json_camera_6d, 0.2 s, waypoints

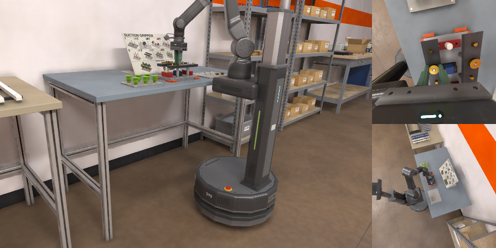R -49 -380 1666, -5 94 33, -64 -28 71, 23. Base. Camera 1153, 5 -94 -33
{"arm": {"position": [-0.049, -0.380, 1.666], "rotation": [-0.767, 0.179, -0.616, -0.640, -0.282, 0.715], "gripper": 0.023}, "base": [0.000, 0.000, 0.000]}

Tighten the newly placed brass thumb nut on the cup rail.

{"arm": {"position": [-0.049, -0.381, 1.666], "rotation": [-0.767, 0.179, -0.616, -0.640, -0.282, 0.715], "gripper": 0.040}, "base": [0.000, 0.000, 0.000]}
